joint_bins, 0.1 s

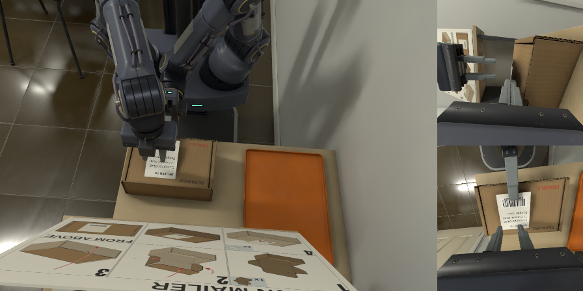R joints -49 43 -35 66 4 83 21, 505 -18 144, 0 -1 -100, 2 100 -1, 30. L joints -43 40 10 134 53 -84 61, 436 -4 102, 99 -1 -14, -14 0 -99, 0. Torso joints 362. Base. Camera 896 110 890, -50 3 -87, -5 100 6

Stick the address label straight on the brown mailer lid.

129 131 129 129 129 124 128 71 128 128 128 128 128 128 129 0 128 128 128 128
